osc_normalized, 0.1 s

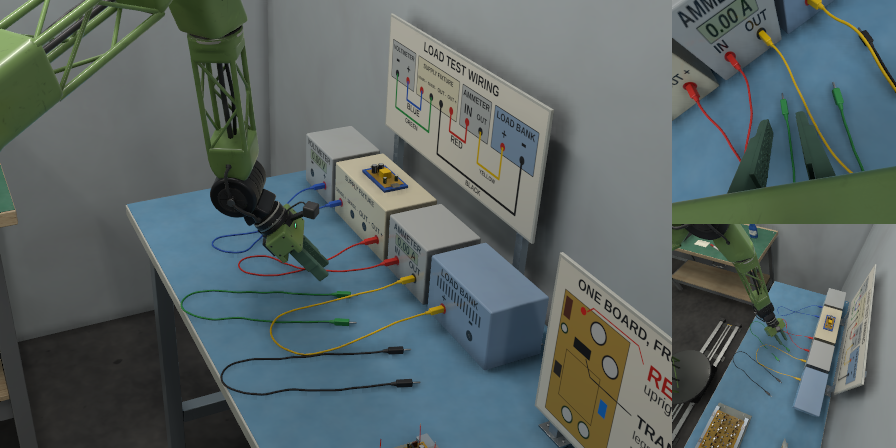R 900 -188 58, 32 -57 -75, -87 -49 0, 31. Base. Camera -373 -924 1015, 75 42 -50, 50 -87 2

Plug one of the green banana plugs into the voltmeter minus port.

[0.022, -0.038, -0.047, 0.000, -0.001, -0.019, 0.58, 0.000, 0.000, 0.000]
